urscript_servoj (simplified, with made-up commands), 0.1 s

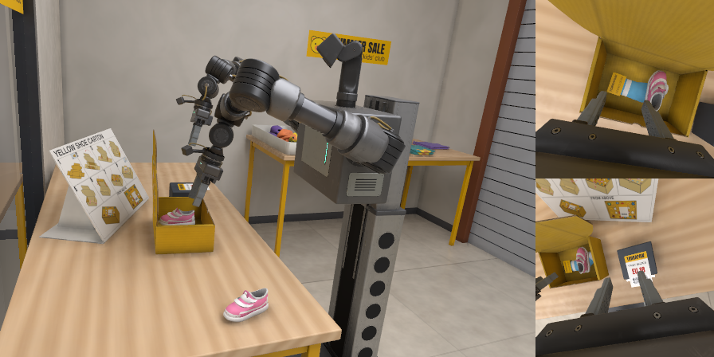R joints 130 53 -111 122 -72 15 -18, 487 -309 249, 26 17 -95, 0 -98 -18, 44. L joints 113 -1 -110 105 -70 -1 17, 517 9 142, 33 1 -94, 3 -100 0, 62. Torso joints 653. Base. Camera 696 1188 550, -31 -91 -27, -95 30 9
right: servoj([2.2658, 0.9331, -1.9415, 2.1344, -1.2574, 0.2639, -0.3165])
right: rq_move(152)
left: servoj([1.9778, -0.0190, -1.9209, 1.8261, -1.2214, -0.0206, 0.2928])
left: rq_move(111)
set_torso([0.653])
set_base([0.000, 0.000, 0.0000])

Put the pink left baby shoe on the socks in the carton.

right: servoj([2.2658, 0.9328, -1.9416, 2.1354, -1.2576, 0.2629, -0.3155])
left: servoj([1.9998, 0.1467, -1.9413, 2.0126, -1.2316, -0.0511, 0.3412])
set_base([0.000, 0.000, -0.0002])
